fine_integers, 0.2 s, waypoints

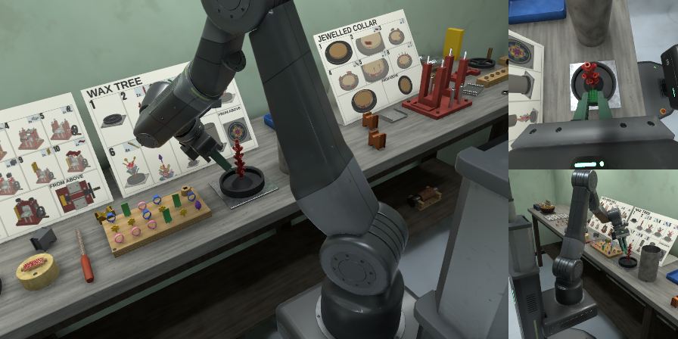R 484 70 90, 2 -50 -86, -100 -3 -1, 15. Base. Camera -280 338 584, 76 -35 -54, -47 -88 -10
48370,7006,9041,19558,-19043,5337,1490,0,0,0

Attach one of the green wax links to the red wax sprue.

48260,6653,8464,19570,-19042,5310,0,0,9,4
